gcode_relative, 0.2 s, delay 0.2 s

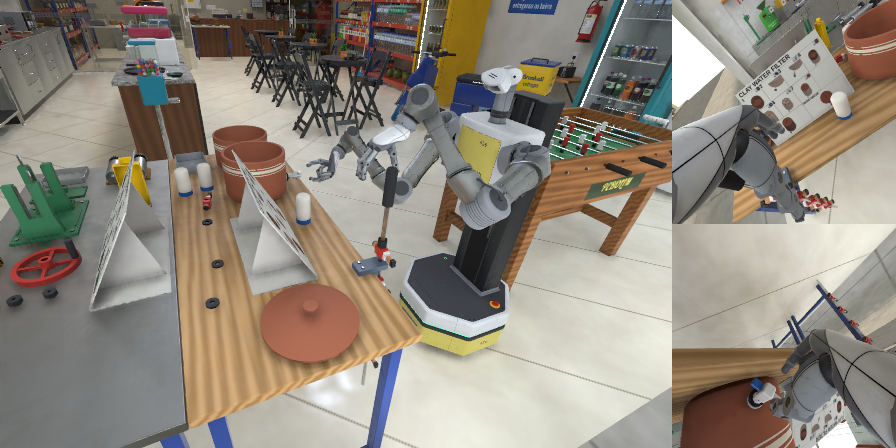R 703 -339 852, 100 2 0, -2 67 -75, 26, tips 14 21 134, 16 80 135, 7 47 80, -11 43 71. L 651 151 1059, 0 0 -100, -100 0 0, 104, tips 9 10 133, 25 -112 135, 6 -113 135, -11 -113 131. Base. Camera 1149 979 1481, -34 -77 -54, -92 38 4

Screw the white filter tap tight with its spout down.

T1 G91 G1 X3.0 Y-0.1 Z-2.5 A0.0 B0.3 C0.0 S26.0
T2 G91 G1 X3.7 Y-0.1 Z-2.3 A0.0 B0.3 C0.0 S103.7
M100 (base) 1.2 0.0 0.0
